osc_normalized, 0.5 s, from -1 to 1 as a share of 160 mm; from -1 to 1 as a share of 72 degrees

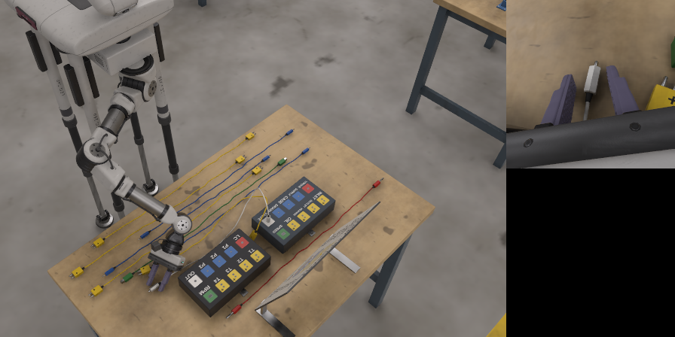R 762 -375 15, 26 -78 -57, -95 -31 -1, 37. Base. Camera 1579 -740 1649, -45 45 -77, 69 72 1

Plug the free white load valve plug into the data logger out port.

[0.000, 0.000, 0.000, 0.005, 0.000, 0.000, 0.99, 0.000, 0.000, 0.000]
